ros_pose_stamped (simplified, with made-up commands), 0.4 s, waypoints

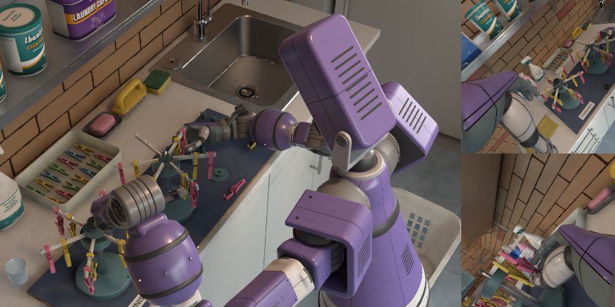R 551 -166 126, -11 99 6, 99 11 5, 12, tips 14 34 124, 23 61 125, 6 60 126, -10 43 55. L 329 399 449, 0 0 -100, -92 39 0, 90, tips 15 6 124, 23 -99 125, 6 -99 125, -10 -40 66. Base. Camera -263 1072 1477, 35 -65 -68, -88 -48 1
right_pose: {position: {x: 0.5508, y: -0.1662, z: 0.1261}, orientation: {x: -0.446, y: -0.523, z: -0.496, w: 0.531}}
right_gripper: {position: 0.0121}
right_thumb: {thumb_x: 0.0143, thumb_y: 0.0337, thumb_z: 0.1241}
right_index: {index_x: 0.0235, index_y: 0.0613, index_z: 0.1251}
right_middle: {middle_x: 0.0060, middle_y: 0.0602, middle_z: 0.1256}
right_ring: {ring_x: -0.0100, ring_y: 0.0428, ring_z: 0.0553}
left_pose: {position: {x: 0.3287, y: 0.3988, z: 0.4491}, orientation: {x: 0.552, y: -0.834, z: 0.001, w: 0.000}}
left_gripper: {position: 0.0901}
left_thumb: {thumb_x: 0.0152, thumb_y: 0.0057, thumb_z: 0.1240}
left_index: {index_x: 0.0235, index_y: -0.0994, index_z: 0.1253}
left_middle: {middle_x: 0.0062, middle_y: -0.0993, middle_z: 0.1250}
left_ring: {ring_x: -0.0099, ring_y: -0.0405, ring_z: 0.0660}
base: {forward: 0.0000, left: 0.0000, turn_left: 0.000}

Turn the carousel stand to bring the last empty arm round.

right_pose: {position: {x: 0.5541, y: -0.1954, z: 0.1383}, orientation: {x: -0.439, y: -0.560, z: -0.480, w: 0.513}}
right_gripper: {position: 0.0525}
right_thumb: {thumb_x: 0.0153, thumb_y: 0.0107, thumb_z: 0.1242}
right_index: {index_x: 0.0235, index_y: 0.0838, index_z: 0.1251}
right_middle: {middle_x: 0.0060, middle_y: 0.0827, middle_z: 0.1256}
right_ring: {ring_x: -0.0100, ring_y: 0.0416, ring_z: 0.0637}
left_pose: {position: {x: 0.3285, y: 0.3989, z: 0.4492}, orientation: {x: 0.552, y: -0.834, z: 0.001, w: 0.000}}
left_gripper: {position: 0.0902}
left_thumb: {thumb_x: 0.0152, thumb_y: 0.0056, thumb_z: 0.1240}
left_index: {index_x: 0.0235, index_y: -0.0990, index_z: 0.1257}
left_middle: {middle_x: 0.0061, middle_y: -0.0996, middle_z: 0.1257}
left_ring: {ring_x: -0.0098, ring_y: -0.0406, ring_z: 0.0663}
base: {forward: 0.0000, left: -0.0001, turn_left: 0.000}
